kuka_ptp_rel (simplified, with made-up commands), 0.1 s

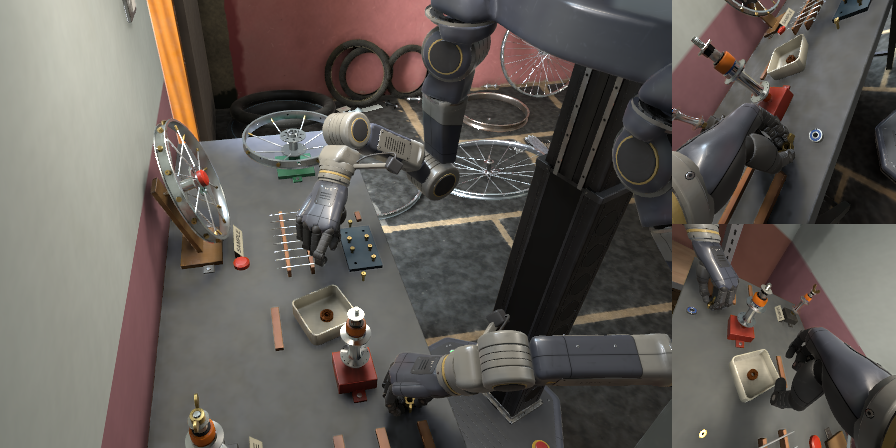R joints 62 5 -62 122 32 -85 -30, 413 -116 956, 13 11 -99, 76 63 17, 21, tips 16 22 106, 17 72 107, 6 44 74, -10 40 66, -22 39 60. L joints 79 44 -108 102 62 -52 -34, 399 140 837, 2 -3 -100, -52 85 -4, 10, tips 15 -33 124, 21 -59 125, 4 -58 125, -12 -53 122, -27 -55 109. Torso joints 635. Base. Camera 749 489 1617, -39 -66 -64, -86 51 0

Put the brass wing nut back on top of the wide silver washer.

R: GRIP(20.9)
L: PTP_REL {A1 -0.37, A2 0.33, A3 0.67, A4 0.44, A5 0.20, A6 -0.55, A7 0.46}
L: GRIP(0.0)
